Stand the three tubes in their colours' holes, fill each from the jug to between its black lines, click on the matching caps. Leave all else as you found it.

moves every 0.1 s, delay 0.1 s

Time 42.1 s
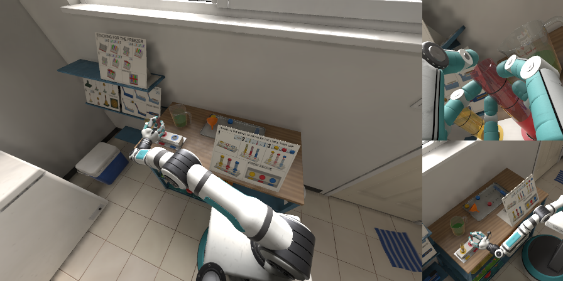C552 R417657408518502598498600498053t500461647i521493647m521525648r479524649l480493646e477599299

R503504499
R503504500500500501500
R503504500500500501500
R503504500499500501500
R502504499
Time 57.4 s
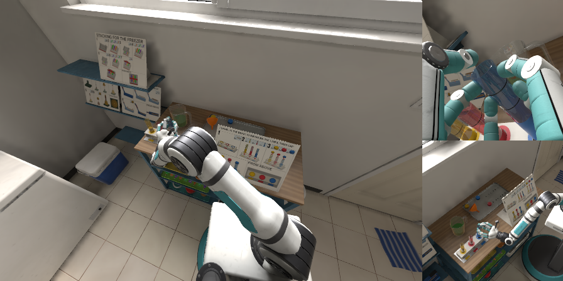C552 R437652401504503600499600497053t500461647i521493646m521525648r479525648l480494646e488572297

R501503498
R501505499
R501505499
R501504499
R501504499
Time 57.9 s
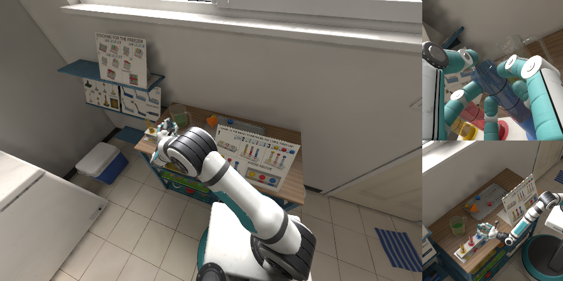C552 R437654401504505600499600496053t500461647i521493646m521525648r479525648l480494646e488573298

R502504499500500501500
R503504500
R503504500499500501500
R503504500
R503504499
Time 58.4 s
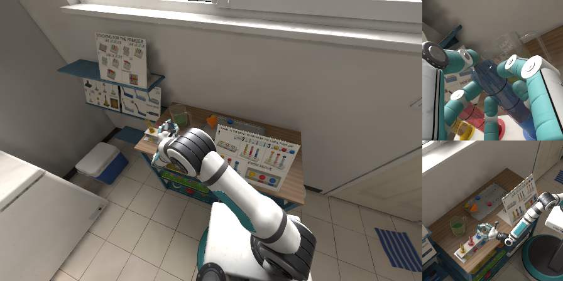C552 R438657401504505600498600495053t500461647i521493646m521525648r479525648l480494646e487575299

R503504499500500501500
R502504500
R503504500500500501500
R503504500
R503504500499500501500
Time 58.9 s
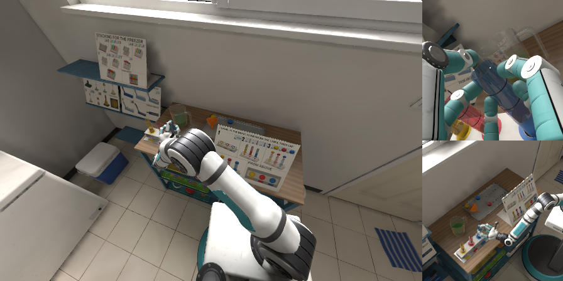C552 R439660401504506600496600494053t500461647i521493646m521525648r479525648l480494646e487577300

R502504499
R501504499
R500504499
R501503499
R501503498
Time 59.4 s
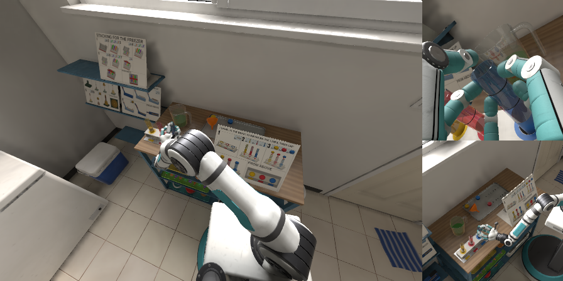C552 R439663402504507600495600494053t500461647i521493646m521525648r479525648l480494646e486578300

R500504498
R498504498501500499500
R497503498501500498500
R497502497501500498500
R498503497501500498500
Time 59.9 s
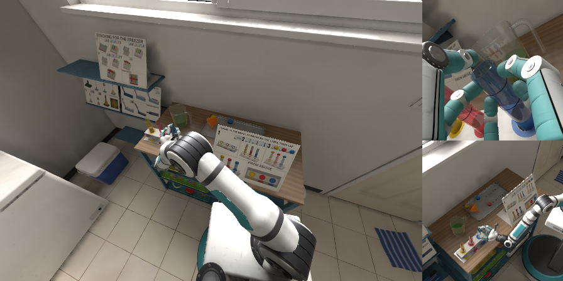C552 R438666401504506600497600494053t500461647i521493646m521525648r479525648l480494646e485581301

R499504497
R500504498
R502498500
hold
hold
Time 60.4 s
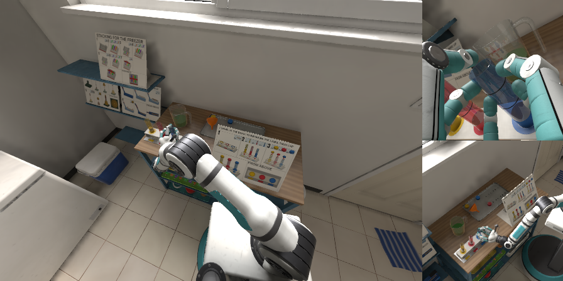C552 R437666401504505600499600495052t500461647i521492646m521524648r479523647l479492646e484582301

hold
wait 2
R501499498i508497499m507510500r493509500l492497499
Rm507509500r494508499
Rm506509500
Ri509498501m507510500r494510500l491498501
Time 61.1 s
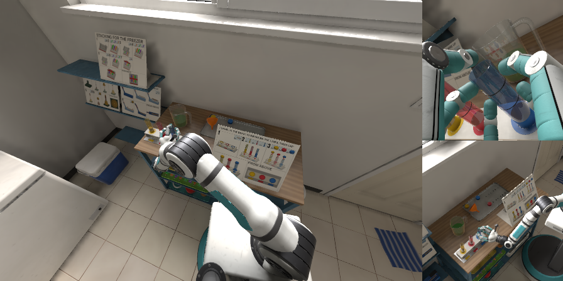C552 R438666401504505600499600495064t500461647i527490645m527532648r474530647l473490645e484582300

Ri503500501m505510499r494511500l497499501
Ri501501501m503507499r496509500l499500501
Rm500504499l501501501
Rr500502500
Ri499500500
Ri499500500
hold
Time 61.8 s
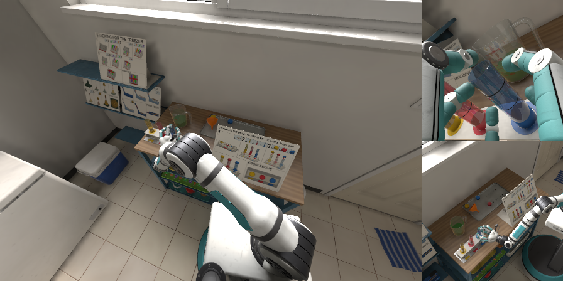C552 R438666401504505600499600495078t500461647i529490646m530541647r470541647l470490646e484582300

hold
R500496496t500496500i512496500m496494499r505494500l488496500
R500493492499500500500t500492500i515495500m498497499r503497500l485495500
R501489486497500500500t500489500i517495500m500501500r500501500l483494500
R502484482495501501500t500489500i515495500m504506500r496506500l486495500
R505474482494504501500t500489500i513496500m506509500r494508500l487496500
R508464484494507501500t500489500i512496500m507509500r493509500l488496500
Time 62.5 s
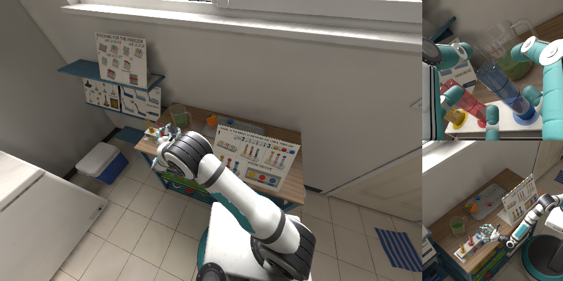C552 R438662396505509599498600491083t500450647i546485647m529540647r471540647l454485646e485575297

R513454492493512502500t500488500i512496500m507510500r493510500l488496500
R518447499492516504500t500488500i512496500m507510500r493510500l489496500
R522446504491518505500t500488500i512496500m507510500r493510500l489496500
R526449507489518506500t500489500i511496500m507510500r493510500l489497500
R535459511486519506500t500491500i510497500m506508500r494508500l490497500
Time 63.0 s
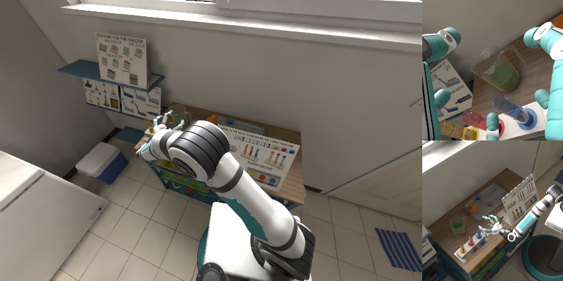C552 R446638392526524594489597479118t500433647i564479647m539554647r461554647l437479647e494558289

R543470514483519506500i506498500
R551483517481519507500
R558492519480518509500
R561496520479517511500
R561497520480516512500
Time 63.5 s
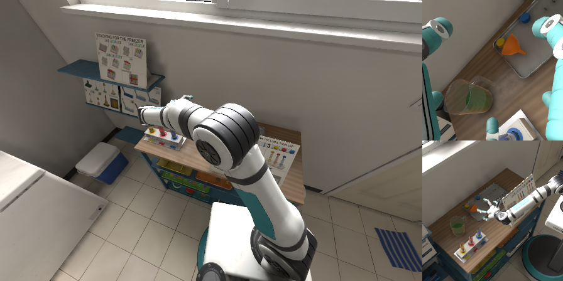C552 R471626400549556567465583457136t500424647i573476647m545562647r455561647l427476647e508550292

R560498519481514514500
R559500518482513516500
R558505518483511518500
R556513518483509519500
R554523517484508521500
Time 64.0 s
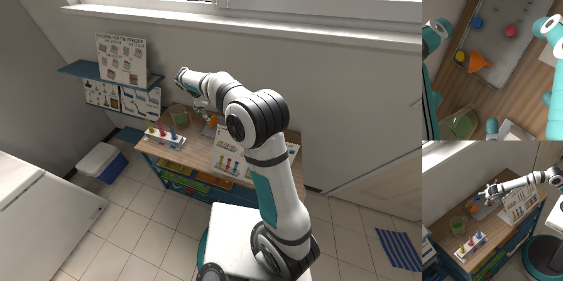C552 R503628409540587529433550446136t500424647i573476647m545562647r455562647l427476647e523549302

R550531516485507522500
R543530513488505520500
R534526510491504517500
R523517506495503512500
R514510503498501507500
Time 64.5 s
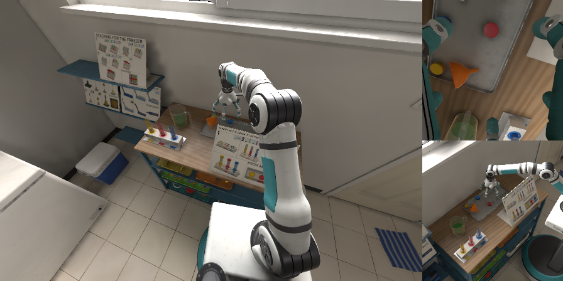C552 R527643416506600503415507447136t500424647i573476647m545562647r455562647l427476647e538558316

R506504500499500503500
hold
hold
hold
B500502500
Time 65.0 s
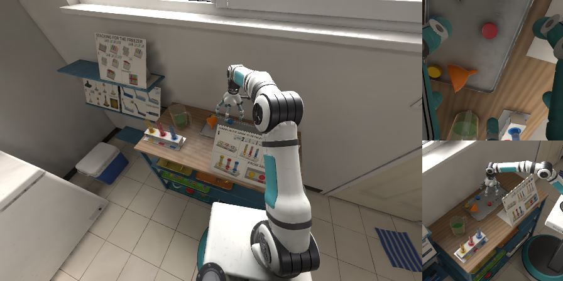C552 R530646417500600500415500448136t500424647i573476647m545562647r455562647l427476647e541560318

B502509500
B504519500
B506529499
B507538499
B509545499
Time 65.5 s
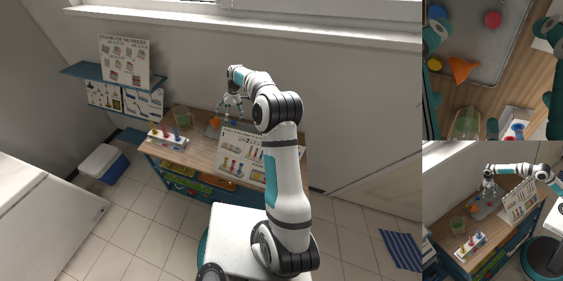C552 R530646418500600500415500448136t500424647i573476647m545562647r455562647l427476647e542560318

B510552499
B511558499
B512562499
B513564499
B513566499
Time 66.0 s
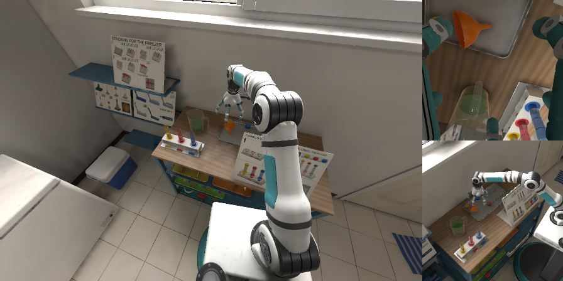C552 R530646417500600500415500448136t500424647i573476647m545562647r455562647l427476647e541560318

B513566499
B512564498
B512560498
B511555499
B510549500
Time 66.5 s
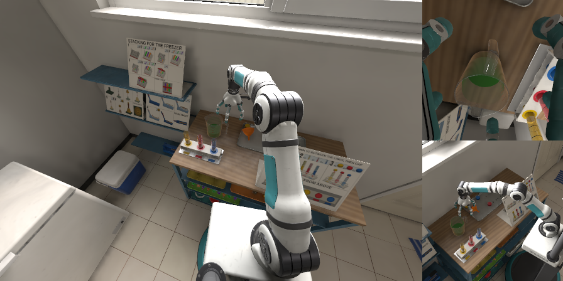C552 R530646417500600500415500448136t500424647i573476647m545562647r455562647l427476647e545560317

B508542499
B506534499
B505525499
B503515500
hold
